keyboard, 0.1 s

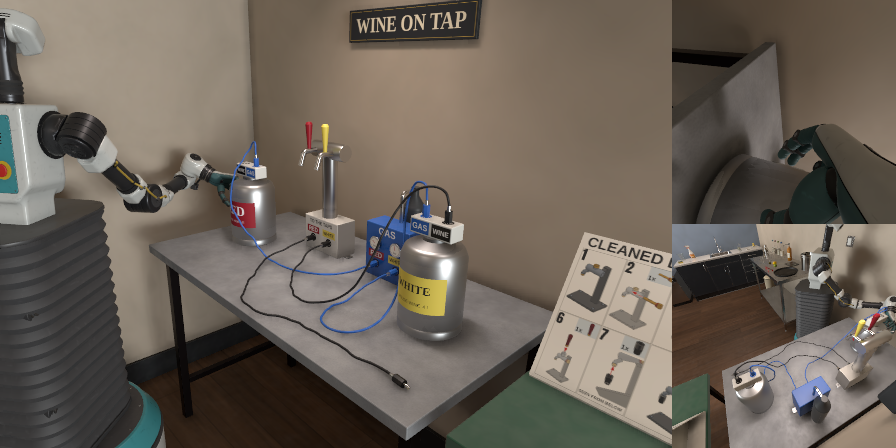R -369 511 1770, 49 61 -62, 78 2 63, 60, tips 15 10 124, 24 84 125, 6 85 125, -10 40 66, -22 39 60. Base. Camera 1363, 0 32 95, 100 -1 0

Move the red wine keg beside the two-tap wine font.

> d3 f17 s3 l1
